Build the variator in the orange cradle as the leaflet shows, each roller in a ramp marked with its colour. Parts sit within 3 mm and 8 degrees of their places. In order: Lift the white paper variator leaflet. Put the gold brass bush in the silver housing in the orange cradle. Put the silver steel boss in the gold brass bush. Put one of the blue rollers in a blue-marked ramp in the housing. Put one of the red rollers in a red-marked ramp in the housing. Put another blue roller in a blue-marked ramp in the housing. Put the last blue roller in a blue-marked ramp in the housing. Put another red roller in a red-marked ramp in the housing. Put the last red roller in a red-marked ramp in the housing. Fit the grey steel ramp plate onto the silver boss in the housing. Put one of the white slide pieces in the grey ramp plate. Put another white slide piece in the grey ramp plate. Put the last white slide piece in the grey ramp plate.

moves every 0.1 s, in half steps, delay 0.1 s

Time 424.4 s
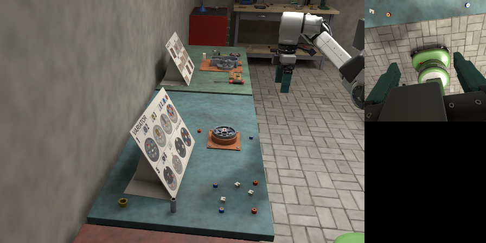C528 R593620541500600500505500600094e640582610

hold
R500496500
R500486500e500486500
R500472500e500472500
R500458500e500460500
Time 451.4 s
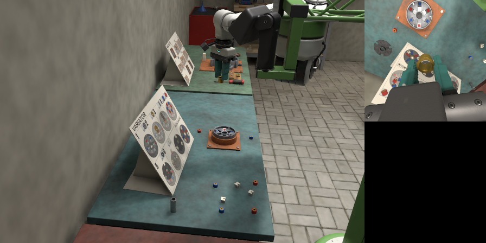C528 R542625579500600500559500419030e625552579

R538558543500512500500
R519574524
R506584509
R502588501
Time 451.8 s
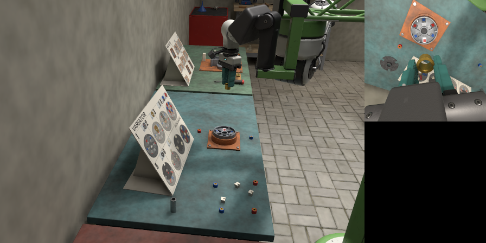C528 R549638587500600499553499415030e633560578

R500590497e492552517
R500590500
R500588500
R500588500
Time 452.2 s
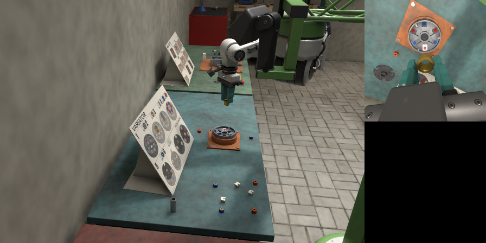C528 R549658587500600499553500415030e631572581

R500588500
R500586500e491560508
R500576500
R500562500
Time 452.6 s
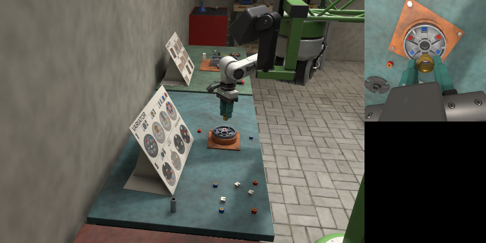C528 R549676587500600500553500415030e630586583

R500544500
R501526498
R501512498
hold
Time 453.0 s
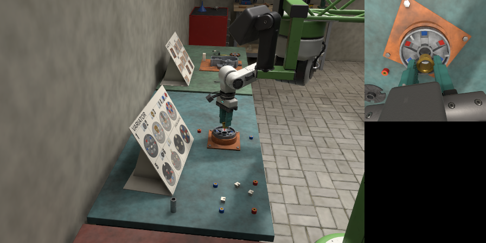C528 R549684587500600500553500415030e629593584

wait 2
R499500502
R499506502
R499510502
R500510500e502516497
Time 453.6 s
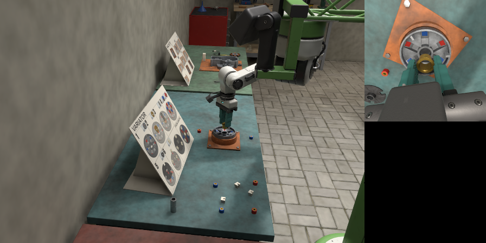C528 R549685587500600500553500415030e629594584

R500510500e505528494
R500510500e506532492
R500510500e505526494
R500508500
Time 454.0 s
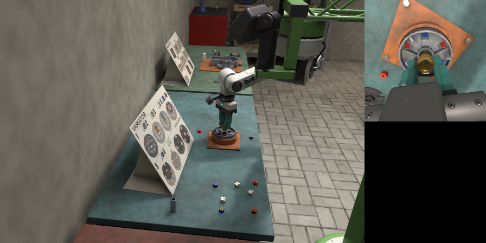C528 R549687587500600500553500415030e629599583

R500510500
R500510500e502522494
R501510498e507528490
R501510498e506532489
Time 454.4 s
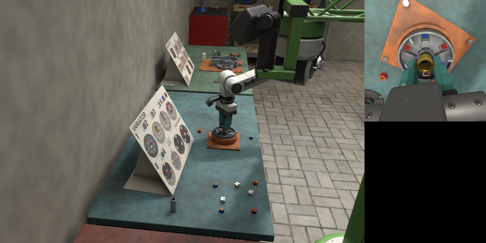C528 R549690587500600500553500415030e630603582

R500510500e503524492
R500510500
R500510500
R500512500
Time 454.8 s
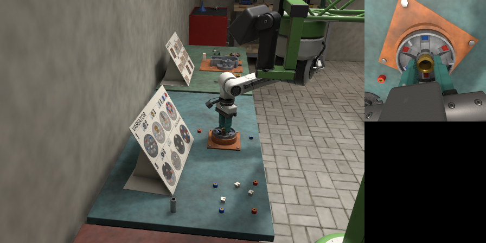C528 R549692587500600500553500415030e631608580

R500512500
R500510500e503520492
R500506500e504522491
hold
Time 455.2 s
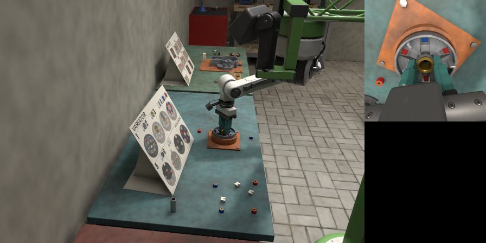C528 R549695587500600500553500415030e631610579

R500500500
hold
hold
R500500500500500500510
R500500500500500500508
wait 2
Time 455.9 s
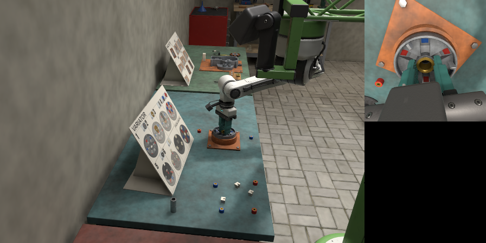C528 R549695587500600500553500415030e631612579

hold
hold
R500492500
R500480500
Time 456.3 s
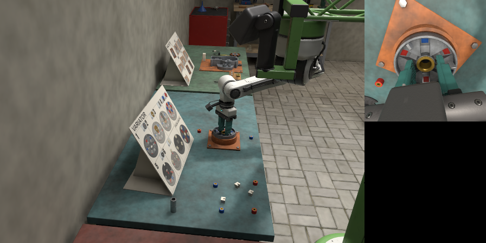C528 R549695587500600500553500415038e631612579

R498456499
R497432498500498500500
R484412491500486500500e494442518
R463404480500470500500e470430530
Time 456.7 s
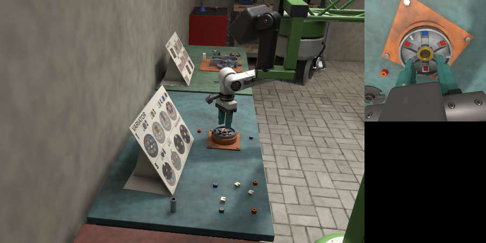C528 R548684587500600500554500416038e632607580

R437400468500450500500
R416398455500430500500
R402398447501418498500
R395400444498416499500
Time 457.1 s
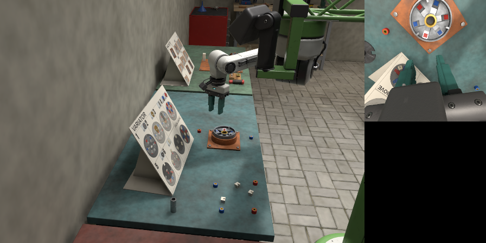C528 R534663579500600500583501445038e622593587

R395400444498416499500
R395400444500414500500e382436517
R395410444500414500500e378440506
R395426444500414500500
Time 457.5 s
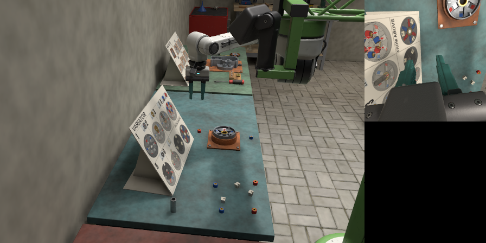C528 R512642568500600501600500504038e597579593

R395448444498414499500
R396472445498414499500
R401492446499418502500e390506480
R407498451499422502500e401506476
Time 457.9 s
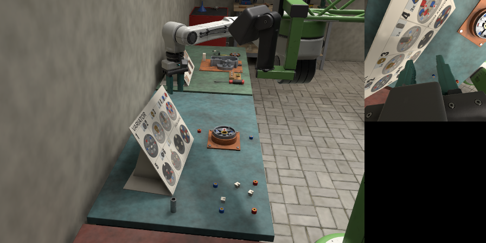C528 R490633556501600500579499562038e571574591

R426500459500436500500
R449500472500458500500
R474500485500478503500
R489498494500490503500
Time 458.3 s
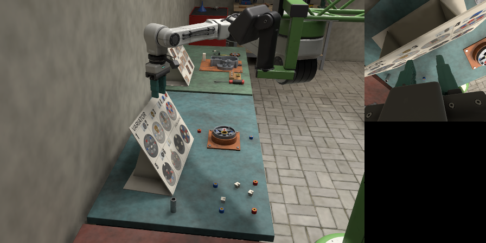C528 R476633548501600500548500588038e553575587

R498500499
hold
hold
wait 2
B493500494
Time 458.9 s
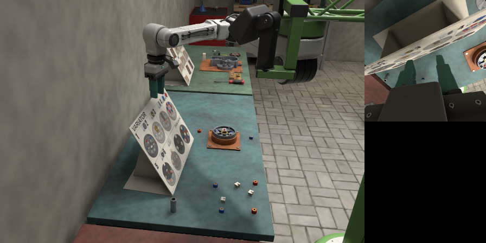C528 R475633548500600500546500589038e552576586

B481500484
B468499473
B458499463
B449500455
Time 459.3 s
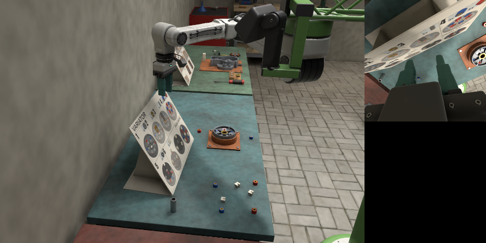C528 R486633556500600500550500587038e565576591

B442501450
B439501448
B439501447
B441500449
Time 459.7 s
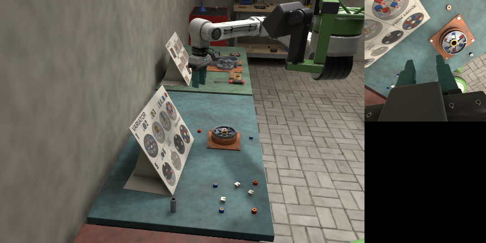C528 R522633578500600500562500578038e605576601

B447500453
B455500461
B466500470
B478499481
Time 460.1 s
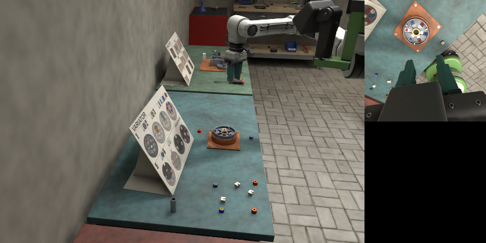C528 R559633594500600500573500569038e645576605

hold
hold
hold
hold
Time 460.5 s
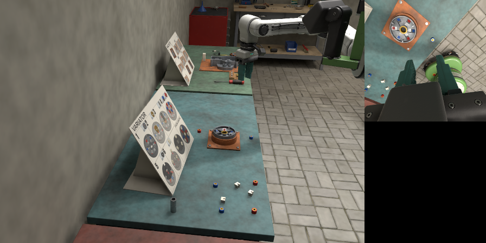C528 R568633598500600500575500566038e654576605

hold
hold
hold
R494500488500500500497
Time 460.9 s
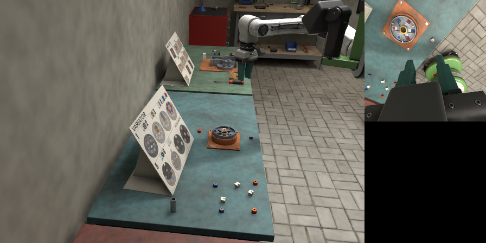C528 R568633598500600500575500566038e654576605

R484500471500500500497
R469498444
R456498422
R446500402e423492490
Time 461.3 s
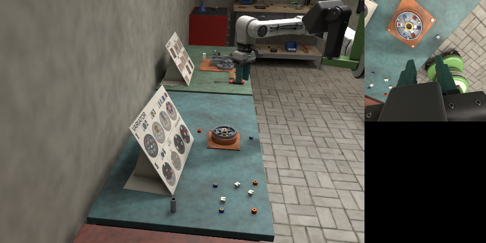C528 R563633589500600500575500566035e650576605

R440500390e412488484
R438498386e404492478
R438500386e405496474
R438500386e401496466
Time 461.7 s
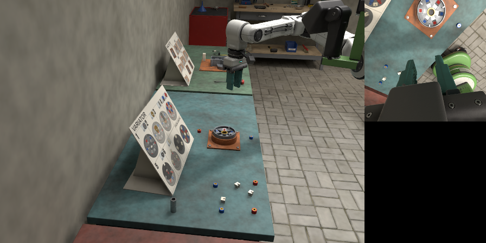C528 R552633570500600501575500566035e632574602

R438500386e401494459
R437504388
R437512388
R438526386
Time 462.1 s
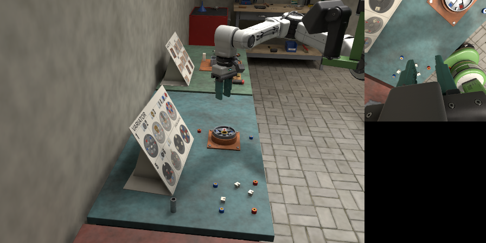C528 R537634543500600500575500566035e610574593

R438544386e406526432
R437564388e409536425
R437580388e412546414
R438588386e418554406
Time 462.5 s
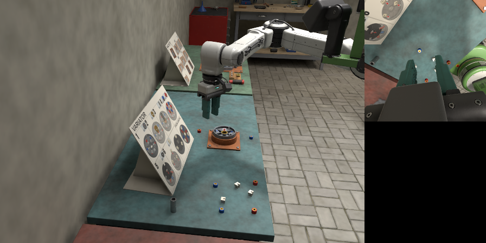C528 R526642522500600500575500566035e590579579

R438590386
R437588388e433556390
R437592388e439556377
R435590387e449556367
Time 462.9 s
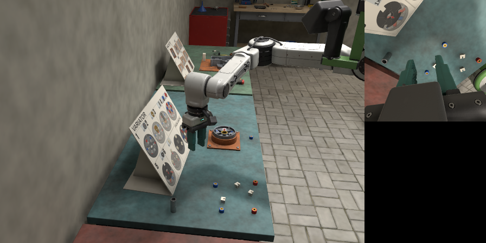C528 R511663495501600500575499566035e574591557

R438588389e461556361
R441578399e474550358
R449564412e486540362
R462544437
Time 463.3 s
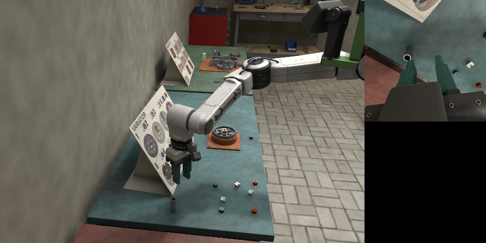C528 R498681472501600500575499566035e565602527

R476528462
R486512485
hold
hold
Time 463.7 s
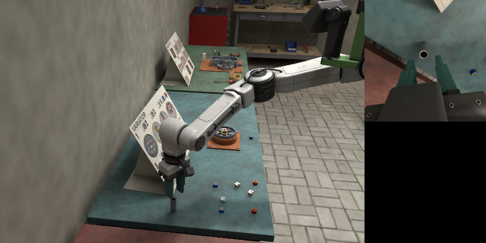C528 R494686465500600500575500566035e565606510

hold
R495508504
R492518507
R495534504
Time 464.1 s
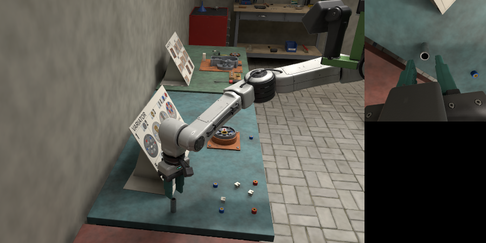C528 R493687465500600500575500566035e565607509

R499544502
R500540500
R500526500
R500514500
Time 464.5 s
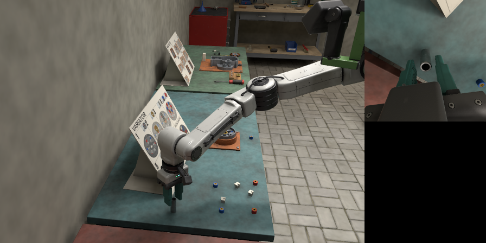C528 R493695466500600500575500566035e566612504

hold
hold
hold
R500498500500500500465
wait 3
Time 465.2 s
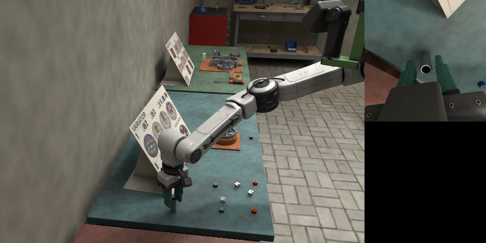C528 R493696466500600500575500566035e567613503

hold
hold
hold
hold
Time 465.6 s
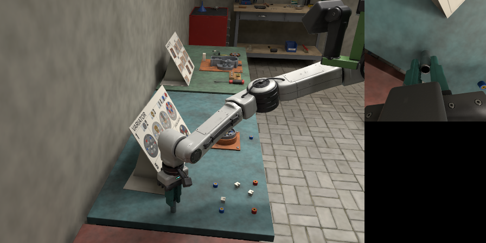C528 R493696466500600500575500566019e567613503

hold
hold
hold
R502500501
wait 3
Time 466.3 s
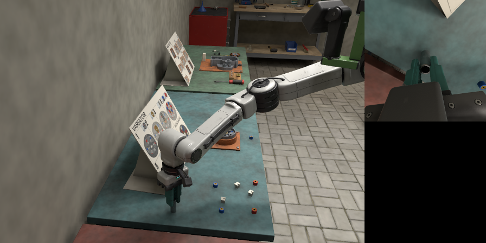C528 R493696466500600500575500566019e567613503

R502486501
R502468504
R507438518e487460565
R517418538e487446600
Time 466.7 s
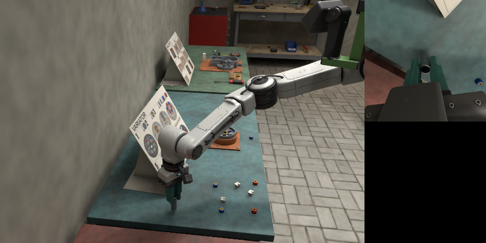C528 R493692466500600500575500566019e566611506

R531416568e496448629
R543428592e512458644
R552454611e527470645
R554478618e540480637
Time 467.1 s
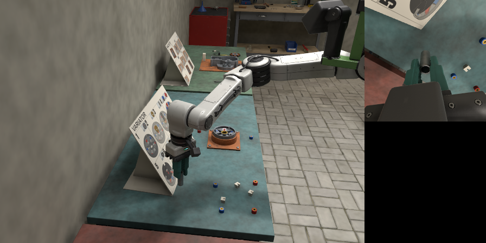C528 R500676482499600500575501566019e565601531

R556494619e550490627
R557498620e555494616
R556498622e563492609
R555500621e567494600
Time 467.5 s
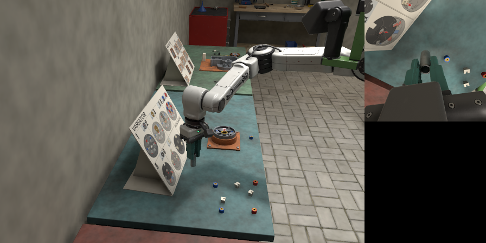C528 R510675503499600500575500566019e575598558

R556500619e571492593
R556500619e575492586
R554500618e577490577
R554500618e582492571
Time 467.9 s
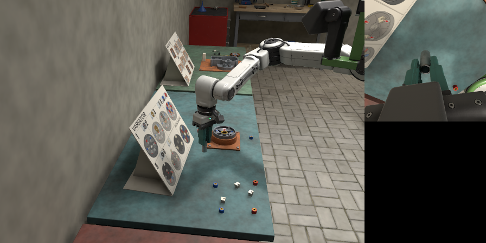C528 R523675532499600500575500566019e590597578

R556500619e584490565
R555498621e584488558
R553498619e585490551
R554498618e582488544
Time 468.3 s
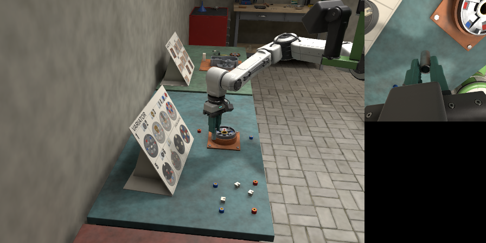C528 R535675557500600500575500566019e608595592

R554500615e580492537
R551502608e568490529
R541512588e557498520
R529520564e534508511
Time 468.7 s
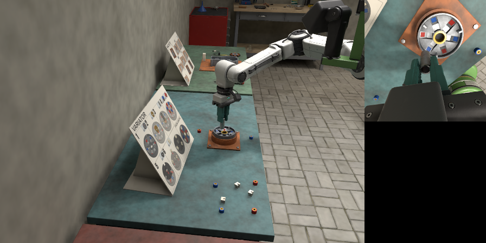C528 R546675581500600500575500566019e624593600

R517524538e519514504
R507520518e504508501
R502512504e500504500
hold
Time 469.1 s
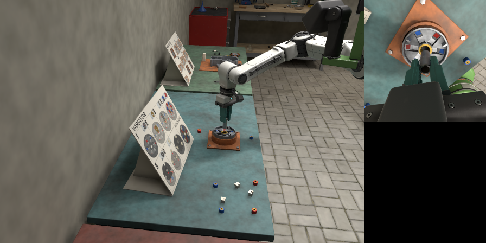C528 R549680588500600500575500566019e630595602

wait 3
R501502498
R501506496
R501508496
R501510498
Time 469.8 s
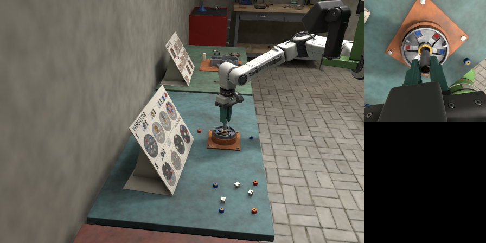C528 R549681587500600500575500566019e629595602

R500510500
R500510500
R500508500
R502510501
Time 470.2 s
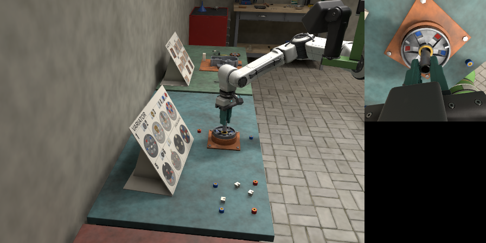C528 R549683587500600500575500566019e629597602

R500510500
R500510500
R500508500
R500508500
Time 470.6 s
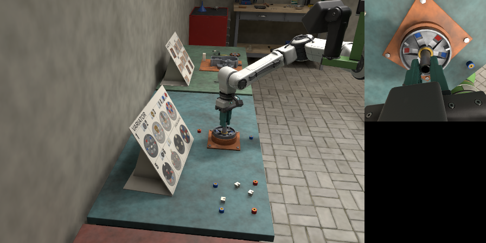C528 R549685587500600500575500566019e629598601

R500510500
R500510500
R500510500
R500508500
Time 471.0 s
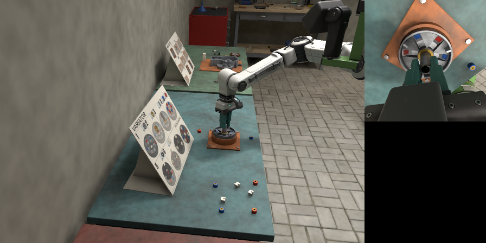C528 R549687587500600500575500566019e629600601

R501508498
R501510498
R501510498
R500510500
